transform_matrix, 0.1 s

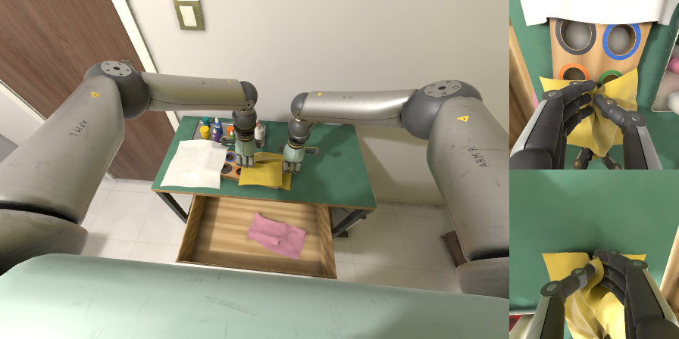R 590 -100 833, -1 0 -100, -100 1 1, 1, tips 0 -8 142, 23 9 145, 0 11 145, -23 12 146. L 585 76 859, 0 -1 -100, 100 -9 0, 1, tips 0 8 143, 23 -8 145, 0 -11 146, -23 -7 146. Base. Head 5 56. Camera 128 6 1491, 55 5 -83, 9 -100 0
right matrix: -0.010 -1.000 -0.006 0.590 -1.000 0.010 -0.004 -0.100 0.004 0.006 -1.000 0.833; gripper: 0.001; thumb: 0.000 -0.008 0.142; index: 0.023 0.009 0.145; middle: 0.000 0.011 0.145; ring: -0.023 0.012 0.146
left matrix: 0.090 0.996 -0.003 0.585 0.996 -0.090 -0.009 0.076 -0.009 -0.002 -1.000 0.859; gripper: 0.001; thumb: 0.000 0.008 0.143; index: 0.023 -0.008 0.145; middle: 0.000 -0.011 0.146; ring: -0.023 -0.007 0.146
base: 0.000 0.000 0.000
head: 0.088 0.977

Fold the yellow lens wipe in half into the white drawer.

right matrix: -0.011 -1.000 -0.007 0.589 -1.000 0.011 -0.003 -0.098 0.003 0.007 -1.000 0.846; gripper: 0.000; thumb: 0.000 -0.006 0.142; middle: 0.000 0.010 0.145; ring: -0.023 0.010 0.145
left matrix: 0.083 0.997 -0.003 0.586 0.997 -0.083 -0.009 0.076 -0.009 -0.002 -1.000 0.867; gripper: 0.000; thumb: 0.000 0.005 0.142; index: 0.023 -0.007 0.145; middle: 0.000 -0.008 0.145; ring: -0.023 -0.007 0.145
